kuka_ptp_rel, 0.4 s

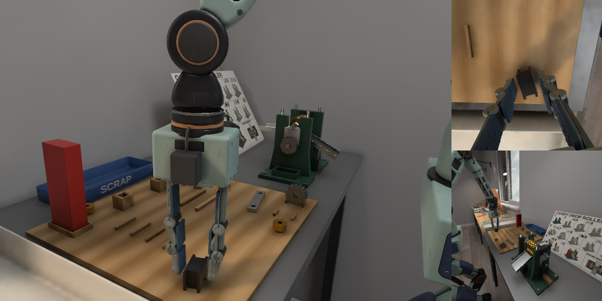R joints -36 27 -2 121 2 32 107, 365 233 46, 0 1 -100, -96 -28 0, 37. Torso joints 326. Base. Camera 150 548 312, 47 -84 -28, -87 -49 3

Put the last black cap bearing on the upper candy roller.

PTP_REL {A1 -0.01, A2 0.05, A3 0.01, A4 -0.03, A5 0.01, A6 0.03, A7 0.02}
GRIP(12.6)
